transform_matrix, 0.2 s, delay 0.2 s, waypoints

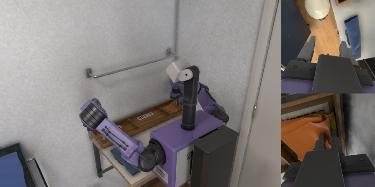R 643 -489 37, 0 -12 -99, -3 -99 12, 18. L 483 282 152, 0 0 -100, -49 -87 0, 64. Base. Camera -599 695 1001, 74 -50 -45, -57 -82 -3
right matrix: 1.000 -0.025 0.002 0.643 -0.025 -0.993 -0.120 -0.489 0.005 0.119 -0.993 0.037; gripper: 0.018
left matrix: 0.870 -0.493 -0.005 0.483 -0.493 -0.870 -0.003 0.282 -0.003 0.005 -1.000 0.152; gripper: 0.064
base: 0.000 0.000 0.000

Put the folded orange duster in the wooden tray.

right matrix: 1.000 -0.026 0.003 0.641 -0.025 -0.993 -0.119 -0.492 0.006 0.119 -0.993 0.061
left matrix: 0.870 -0.493 -0.005 0.483 -0.493 -0.870 -0.003 0.283 -0.003 0.005 -1.000 0.152
base: 0.001 0.000 0.000
